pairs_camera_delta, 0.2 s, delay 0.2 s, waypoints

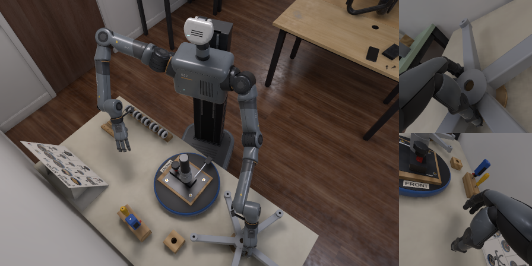R -404 50 1527, 0 54 84, 19 83 -53, 77, tips 17 0 124, 28 93 125, 6 93 124, -17 94 121. L 229 549 1382, 1 54 84, 1 -84 54, 96, tips 17 13 122, 29 -103 124, 6 -107 124, -13 -40 67. Base. Camera 1516, -1 -54 -84

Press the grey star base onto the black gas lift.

R: position x=+1 y=+0 z=-1 thumb thumb_x=+0 thumb_y=+0 thumb_z=+0 index index_x=+0 index_y=+0 index_z=+0 middle middle_x=+0 middle_y=+0 middle_z=+0 ring ring_x=+0 ring_y=+0 ring_z=+0 | L: position x=-2 y=+0 z=-1 rotation rx=+0.1 ry=+0.2 rz=+0.1 thumb thumb_x=+0 thumb_y=+0 thumb_z=+0 index index_x=+1 index_y=-5 index_z=-2 middle middle_x=+0 middle_y=+0 middle_z=+0 ring ring_x=+0 ring_y=+0 ring_z=+0 | base forward=+0 left=+0 turn_left=-0.1
